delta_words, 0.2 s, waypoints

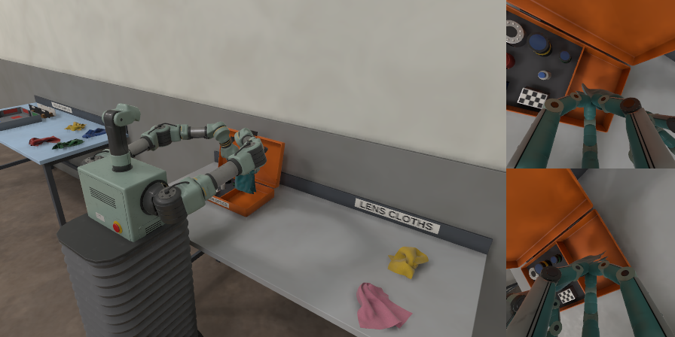R 2 764 1559, 16 91 37, -16 40 -90, 0, tips 0 -10 145, 6 2 143, -5 3 143. L -82 765 1624, 32 91 25, 89 -38 24, 0, tips 0 10 145, 6 -4 143, -4 -4 142. Base. Camera 966, 0 43 90, 100 -1 0

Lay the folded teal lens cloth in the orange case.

R right 31 down 13 away 33 tipaway 6 ccw 1 tipright 5t500511493i487494492m513492491 L right 30 down 12 away 33 tipaway 6 tipright 4t500487493i487508492m511507493 B500500500
